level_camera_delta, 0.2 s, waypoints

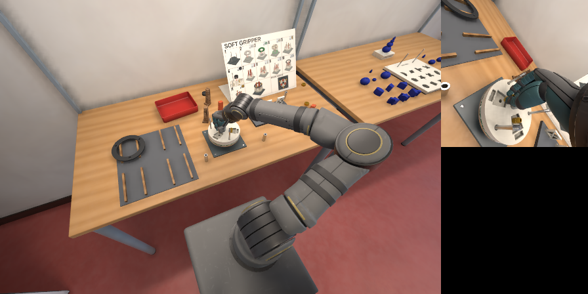R -5 565 511, 0 100 0, -60 0 80, 2, tips 12 32 104, 18 45 105, 3 48 105. Base. Camera 663, 0 80 59, 100 0 0

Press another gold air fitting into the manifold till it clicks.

R498514498504500502498t502514495i499491496m501493497 B500501500
